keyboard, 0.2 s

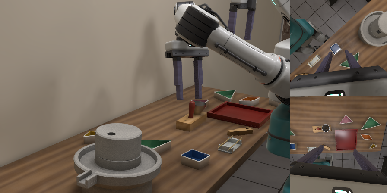R 394 202 1716, -1 100 0, 66 0 75, 128. L 154 333 1256, 10 96 -26, -91 -2 -42, 55. Base. Camera 553, 1 26 96, 100 -5 0

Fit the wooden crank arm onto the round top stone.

L> d36 f6 w40 q13
